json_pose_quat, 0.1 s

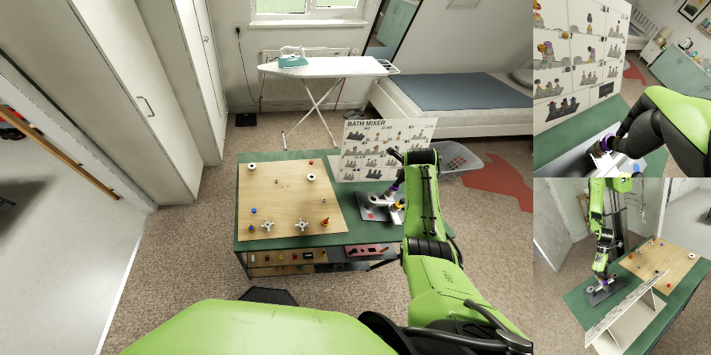R 589 -494 151, 0 0 -100, 51 -86 0, 0, tips 15 38 124, 16 55 126, 6 45 65, -10 42 58. Base. Camera 124 6 734, 60 5 -80, 9 -100 0
{"arm": {"position": [0.589, -0.494, 0.151], "rotation": [0.001, -0.964, -0.266, 0.001], "gripper": 0.000, "thumb": [0.015, 0.038, 0.124], "index": [0.016, 0.055, 0.126], "middle": [0.006, 0.045, 0.065], "ring": [-0.010, 0.042, 0.058]}, "base": [0.000, 0.000, 0.000]}

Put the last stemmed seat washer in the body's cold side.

{"arm": {"position": [0.583, -0.510, 0.151], "rotation": [0.001, -0.971, -0.241, 0.001], "thumb": [0.016, 0.044, 0.122], "index": [0.017, 0.049, 0.123], "ring": [-0.010, 0.042, 0.057]}}
